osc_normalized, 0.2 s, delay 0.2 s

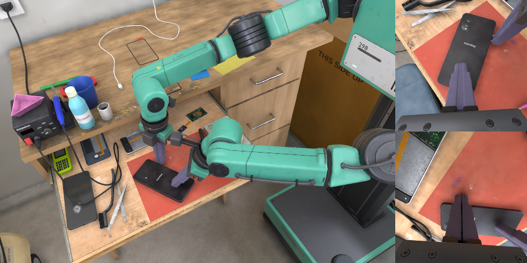R 606 -240 16, 9 0 -100, -54 84 -5, 0. L 600 -140 25, 49 -31 -82, -54 -84 0, 0. Camera 690 277 686, -25 -62 -75, -89 45 -8

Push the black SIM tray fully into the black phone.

[0.007, -0.001, -0.001, 0.000, 0.000, 0.000, 0.87, 0.000, 0.000, 0.000, 0.000, 0.000, 0.000, 1.00]
